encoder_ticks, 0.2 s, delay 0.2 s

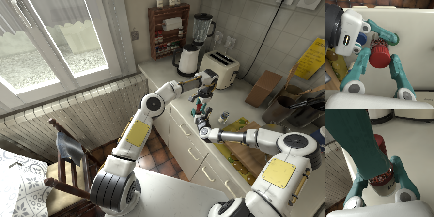R joints 40 72 55 118 -13 -55 130, 574 -53 70, 94 29 -21, 29 -96 0, 38. L joints 0 71 68 50 119 -87 -14, 564 -57 126, 0 0 -100, 86 51 0, 34. Torso joints 705. Camera 20 19 694, 63 17 -76, 26 -97 0
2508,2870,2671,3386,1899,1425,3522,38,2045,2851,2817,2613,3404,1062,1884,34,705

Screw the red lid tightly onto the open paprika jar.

2509,2870,2671,3386,1899,1427,3524,28,2054,2874,2870,2615,3352,1042,1276,0,705
